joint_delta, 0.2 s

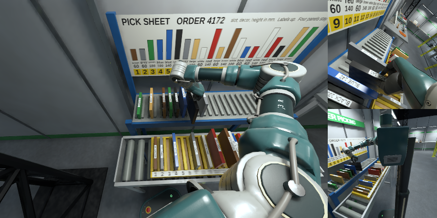R joints 85 64 -99 102 -117 108 -26, 471 -396 1077, 8 -4 -100, -40 -92 0, 3, tips 15 33 124, 16 60 125, 6 43 67, -9 40 59, -21 40 54. Torso joints 864. Base. Head -26 52. Camera 121 -39 1578, 55 -27 -79, -44 -90 0

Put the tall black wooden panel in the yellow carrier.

R502544486623527529576497t505536482i507463478m500500498r499501499l500500498 B500500500 E501499
